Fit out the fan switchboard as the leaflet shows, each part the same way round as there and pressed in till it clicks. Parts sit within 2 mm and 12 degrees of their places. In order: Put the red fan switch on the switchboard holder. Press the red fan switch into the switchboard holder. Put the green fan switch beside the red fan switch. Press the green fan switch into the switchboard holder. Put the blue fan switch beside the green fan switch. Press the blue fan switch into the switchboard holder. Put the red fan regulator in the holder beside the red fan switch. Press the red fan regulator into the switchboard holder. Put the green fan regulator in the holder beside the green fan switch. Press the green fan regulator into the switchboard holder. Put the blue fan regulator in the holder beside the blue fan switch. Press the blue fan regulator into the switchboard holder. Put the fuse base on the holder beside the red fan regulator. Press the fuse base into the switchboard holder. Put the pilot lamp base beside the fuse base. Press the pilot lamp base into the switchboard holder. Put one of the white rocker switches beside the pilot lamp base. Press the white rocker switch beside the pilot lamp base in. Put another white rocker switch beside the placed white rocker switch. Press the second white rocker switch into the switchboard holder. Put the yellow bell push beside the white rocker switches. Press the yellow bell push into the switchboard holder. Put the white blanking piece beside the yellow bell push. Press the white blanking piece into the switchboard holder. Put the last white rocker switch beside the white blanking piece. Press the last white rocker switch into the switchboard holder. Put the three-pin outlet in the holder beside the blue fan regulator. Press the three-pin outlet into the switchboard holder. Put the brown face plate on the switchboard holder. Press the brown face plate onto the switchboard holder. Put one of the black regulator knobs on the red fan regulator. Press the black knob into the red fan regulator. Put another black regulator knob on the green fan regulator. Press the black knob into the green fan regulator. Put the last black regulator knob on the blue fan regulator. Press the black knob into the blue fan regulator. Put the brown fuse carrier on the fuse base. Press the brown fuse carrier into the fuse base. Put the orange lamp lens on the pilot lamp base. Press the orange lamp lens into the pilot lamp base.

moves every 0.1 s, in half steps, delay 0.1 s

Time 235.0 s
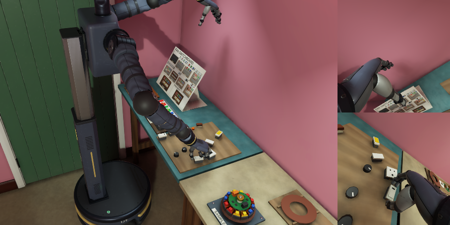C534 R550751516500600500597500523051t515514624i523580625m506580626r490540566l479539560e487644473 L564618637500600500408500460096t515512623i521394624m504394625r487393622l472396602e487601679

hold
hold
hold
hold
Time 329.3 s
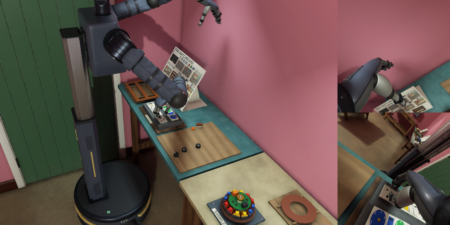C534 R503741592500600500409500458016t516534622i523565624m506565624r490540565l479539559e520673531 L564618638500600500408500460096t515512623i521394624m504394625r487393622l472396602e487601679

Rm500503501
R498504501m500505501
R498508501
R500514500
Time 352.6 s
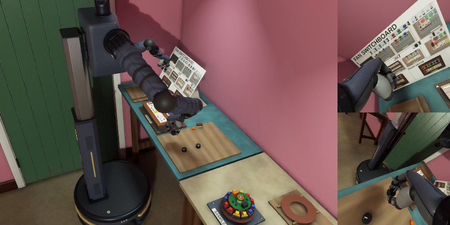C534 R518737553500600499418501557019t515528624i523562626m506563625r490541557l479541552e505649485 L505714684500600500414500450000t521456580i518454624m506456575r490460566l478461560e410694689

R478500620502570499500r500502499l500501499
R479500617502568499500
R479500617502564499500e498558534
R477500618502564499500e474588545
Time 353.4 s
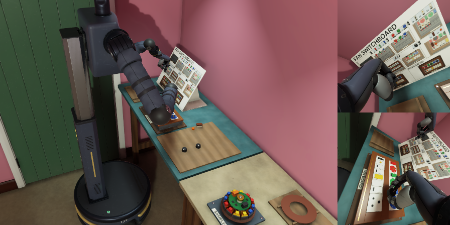C534 R508737605499600499505501600019t515528624i523562626m506563625r490543556l478542551e499677503 L505714683500600500414500450000t521456580i518454624m506456575r490460566l478461560e410694689

R480504619501570497500
R482502596499556498500
R489502567499540498500
R493512534499522498500
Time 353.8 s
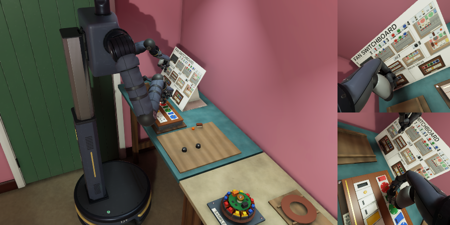C534 R504737629499600500550501586019t515528624i523562626m506563625r490543556l478542551e483697528 L505714684500600500414500450000t521456580i518454624m506456575r490460566l478461560e410694689

R498522510
R500518500
hold
hold
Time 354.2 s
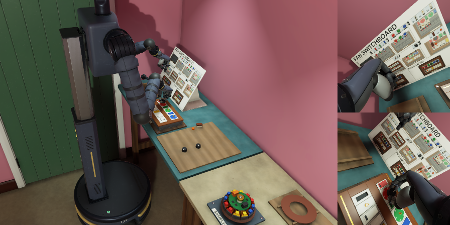C534 R504740633499600499559501581019t515528624i523562626m506563625r490543556l478542551e479700534 L505714683500600500414500450000t521456580i518454624m506456575r490460566l478461560e410694689

hold
R501504502
R503508501499500498500
R501510502
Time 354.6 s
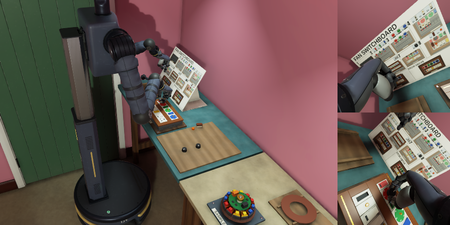C534 R503741633500600499558501581019t515528624i523562626m506563625r490543556l478542551e478700534 L505714684500600500414500450000t521456580i518454624m506456575r490460566l478461560e410694689

R498510501
R500510500
R502508499
R499510498
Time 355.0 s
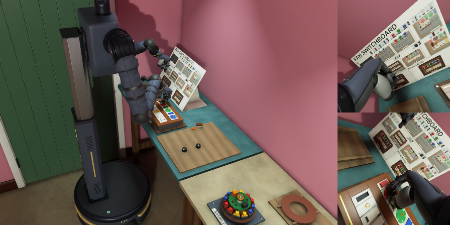C534 R504743634500600499558500581019t515528624i523562626m506563625r490543556l478542551e478700534 L505714684500600500414500450000t521456580i518454624m506456575r490460566l478461560e410693689

R500508500
R500504500
hold
hold
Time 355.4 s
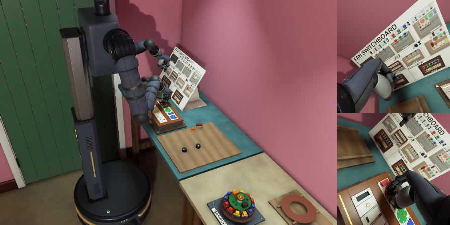C534 R504744634500600499558500581019t515528624i523562626m506563625r490543556l478542551e478700534 L505714683500600500414500450000t521456580i518454624m506456575r490460566l478461560e410693689

Rt500505499i500497499m500498500
Rt501500500i500499500m500499500
Rt500499500i500502500m500502500
Rt500497500i500503500m500503500
Rt500497500i500504500m500504500
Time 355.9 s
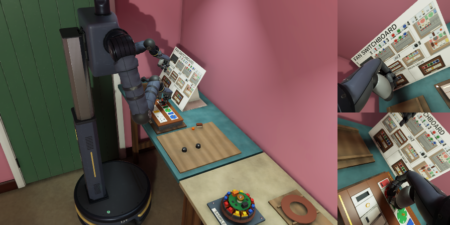C534 R504744634500600499558500581021t515527624i524563626m506563625r490543556l478542551e478700534 L505714684500600500414500450000t521456580i518454624m506456575r490460566l478461560e410694689

Rt500494500i500508500m500506500r500499502l500499501
R500500500t500497500m500505500r500496504l501497503
Rr500499505l500498504
Rr500499503l501499506
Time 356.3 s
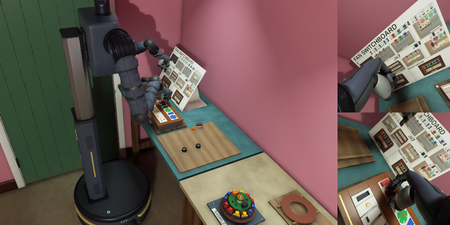C534 R504745634500600499558501581033t514522624i524570626m506570625r490542557l478541552e478700534 L505714684500600500414500450000t521456580i518454624m506456575r490460566l478461560e410694689

Rr500501505l501499505
R500496500
R500488500l500500502
R500480500r500500502
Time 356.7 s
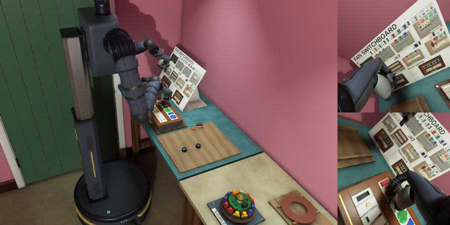C534 R504744634500600499558501581034t514522624i524572626m506571625r490541563l479539558e478700534 L505714684500600500414500450000t521456580i518454624m506456575r490460566l478461560e410694689

R500478500l500500501
R507482510r500499501
R522490529502500499500r500499501
R524500533
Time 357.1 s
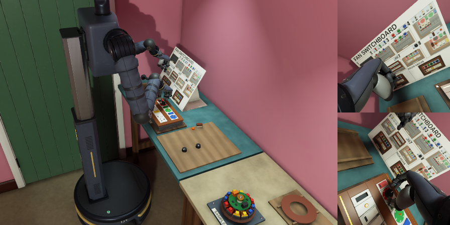C534 R504740634500600499558501581034t514522624i524572626m506571625r490541565l479539559e479700535 L505714683500600500414500450000t521456580i518454624m506456575r490460566l478461560e410694689

R513506518
R504510505
R500516500
R500522500t501501500
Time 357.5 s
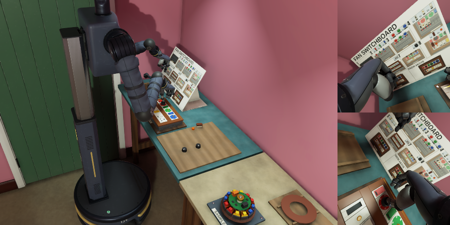C534 R508741639501600500558500581035t514521624i524572626m506571625r490540566l479539559e480700540 L505714684500600500414500450000t521456580i518454624m506456575r490460566l478461560e410693689

R502528499
R504530498
Rt502503501
Rt502505501
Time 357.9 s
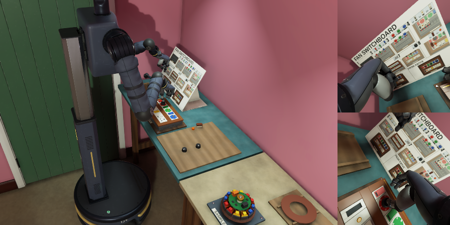C534 R508741640500600500558500581037t514519624i524572626m506571625r490540566l479539559e481700541 L505714683501600500414500450000t521456580i518454624m506456575r490460566l478461560e410693689

hold
Rt503506501
R502522495t503505500i500501500m500502500
R500506496t503505500
R501488497t503505500e505500491
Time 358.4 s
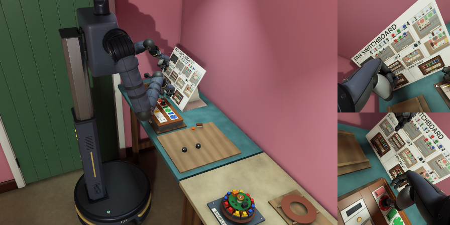C534 R508741640500600499558501581036t514520625i524572626m506571625r490540566l479539559e481700541 L505714683500600500414500450000t521456580i518454624m506456575r490460566l478461560e410694689

R502470499t503504500
R510464478502508499500t500499500
R524476443502524499500t498497500
R538490415500538500500
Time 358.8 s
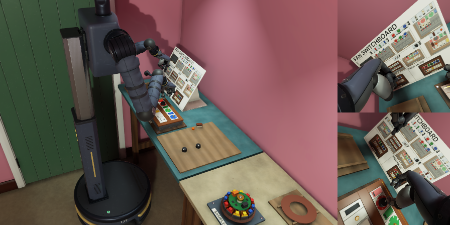C534 R509736638500600500560500580033t517525625i524573626m506573625r490540566l479539559e482700539 L506714684500600500414500450000t521456580i518454624m506456575r490460566l478461560e410694689

R546496398500546500500
R550498394500548500500
R550500394500548500500e475488441
R550500394500548500500e480486446
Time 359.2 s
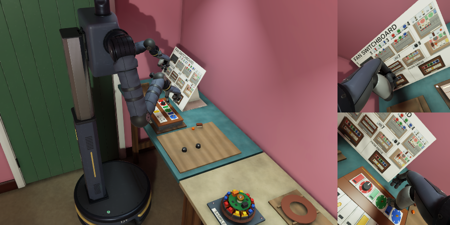C534 R518734617500600500582500557036t515522625i524573626m506573625r490540566l479539559e476699526 L505714683500600500414500450000t521456580i518454624m506456575r490460566l478461560e410694689

R550500394498548501500e478488451
R549500394498548501500e476488458
R549502394497548499500e479488463
R550502394499548498500e482488466
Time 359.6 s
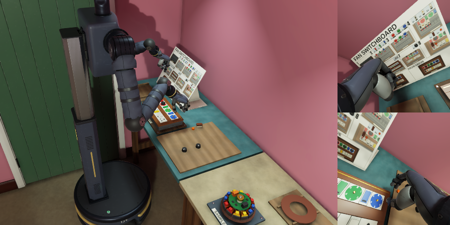C534 R529734594499600501597500524036t515522625i524573626m506573625r490540566l479539559e471696515 L505714683500600500414500450000t521456580i518454624m506456575r490460566l478461560e410694689

R550500394500548500500e485488472
R549502394498548501500e488490479
R549508396497548499500e491492484
R549520396497548499500e493496490
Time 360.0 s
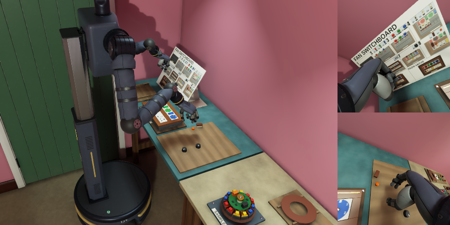C534 R540734571500600501599500488036t515522625i524573626m506573625r490540566l479539559e467693508 L505714683500600500414500450000t521456580i518454624m506456575r490460566l478461560e410694689

R548532399500548500500e495500498
R541538416500542500500e498504505
R528534441500530500500
R516522467497518499500
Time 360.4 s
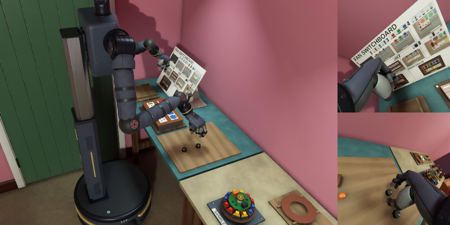C534 R550741549500600501589501454036t515522625i524573626m506573625r490540566l479539559e466693507 L505714683500600500414500450000t521456580i518454624m506456575r490460566l478461560e410694689

R505508487497508499500
R501500497
hold
hold
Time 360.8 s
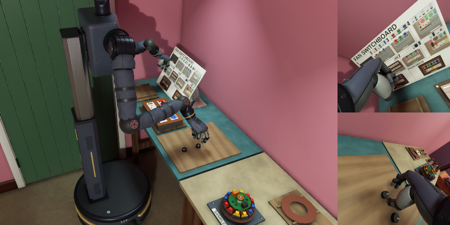C534 R552743545500600500585500447036t515522625i524573626m506573625r490540566l479539559e467694508 L505714684500600500414500450000t521456580i518454624m506456575r490460566l478461560e410694689

R501522502
R501542502
R498546501
R500536500
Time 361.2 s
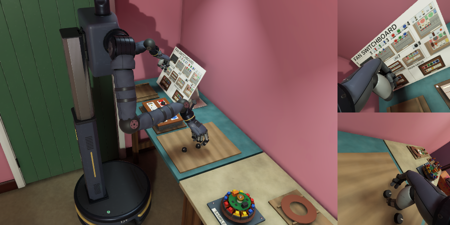C534 R552749545500600500585500447036t515522625i524573626m506573625r490540566l479539559e466694510 L505714683500600500414500450000t521456580i518454624m506456575r490460566l478461560e410694689

R500528500
R500518500
R498508501
hold
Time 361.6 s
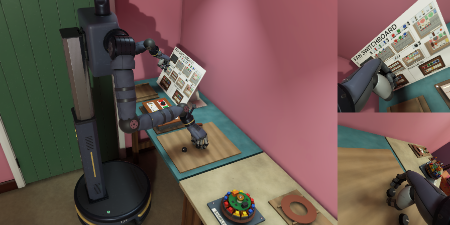C534 R553755545500600500585500447036t515522625i524573626m506573625r490540566l479539559e466695511 L505714683500600500414500450000t521456580i518454624m506456575r490460566l478461560e410694689

R500500500
hold
Rt500505500i500494500m500496500
Rt500511500i500488500m500488500
Rt500506500i500493500
Rt500506500i500493500m500495500
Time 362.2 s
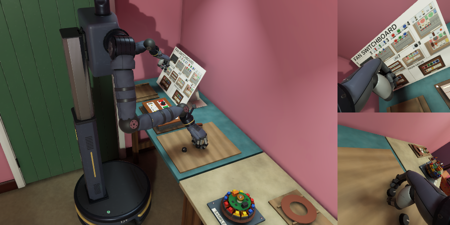C534 R552755545500600500585500447026t515526625i524567626m506568625r490540566l479539559e466695511 L505714683500600500414500450000t521456580i518454624m506456575r490460566l478461560e410694689

Rt500503499i500497499m500500499
Rt501508498i499495499m500499499r500500499l500500499
Rt501512496i499494498m500496498r500500497l501500497
hold
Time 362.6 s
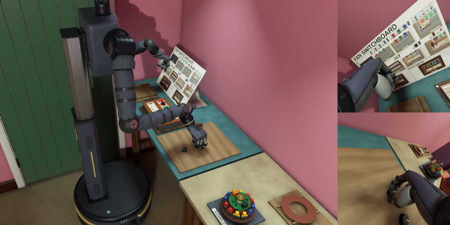C534 R552755545500600500585500447020t515529625i524563626m506564625r490540566l479539559e466695511 L505714684500600500414500450000t521456580i518454624m506456575r490460566l478461560e410694689

R500498500t501508498i499495498r500500497l501501497
R500484500r500500497l501500497
R500468500l500500498
R499452498r500500497l500500498e506492484
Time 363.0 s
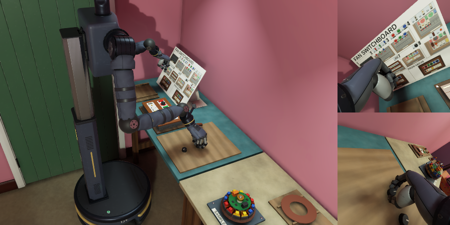C534 R553753545500600500585500447019t515530624i524564626m506564625r490540562l479539555e466695511 L505714684500600500414500450000t521456580i518454624m506456575r490460566l478461560e410694689

R495444504500496500500e506488480
R483448530500474500500t501509498i499494499r500501497l500501498
R468458556500450500500
R457468575500434500500l500501498
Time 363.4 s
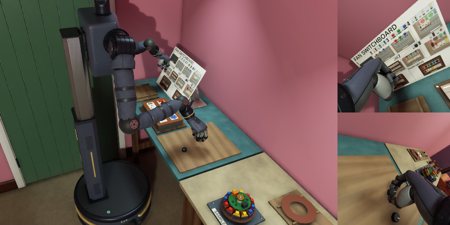C534 R551742548500600500589500454019t515530624i524563626m506564625r490540559l479540553e466693507 L505714683500600500414500450000t521456580i518454624m506456575r490460566l478461560e410694689

R451476586501428502500t501511497i499493498m500496498r499501499l500501499
R448488589501428502500m500495498r499501499l500501499e520474467
R447496592502426499500l500501499
R447500592503426501500r500501499
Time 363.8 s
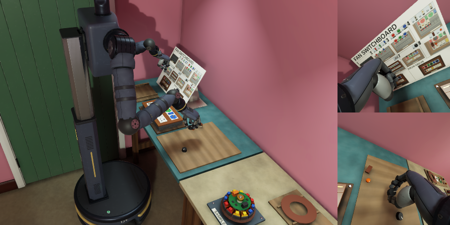C534 R541737565500600499600500504019t515530624i524563626m506564625r490542557l478541551e468687499 L505714683500600500414500450000t521456580i518454624m506456575r490460566l478461560e410694689

R447500592501426502500
R449498591503426501500
R449500591503426501500
R448502594503426501500
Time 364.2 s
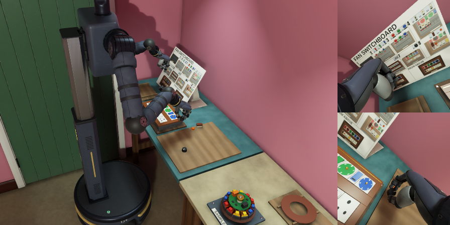C534 R529737585500600500583500556019t515530624i524563626m506564625r490542556l478542551e476684497 L505714683500600500414500450000t521456580i518454624m506456575r490460566l478461560e410694689

R450500593502426499500
R449500591503426501500
R450502589501428502500
R463502572501444502500
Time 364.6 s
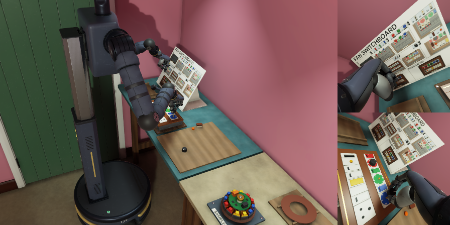C534 R518737605500600500540500592019t515530624i524563626m506564625r490542556l478542551e490684505 L505714683500600500414500450000t521456580i518454624m506456575r490460566l478461560e410694689

R474504549501462502500
R487512526503480501500
R495520509
R498514501500498500500
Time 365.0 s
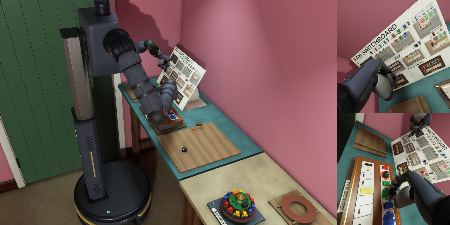C534 R512739616500600500510500599019t515530624i524563626m506564625r490542556l478542551e498685514 L505714684500600500414500450000t521456580i518454624m506456575r490460566l478461560e410694689

R500506500
hold
hold
hold
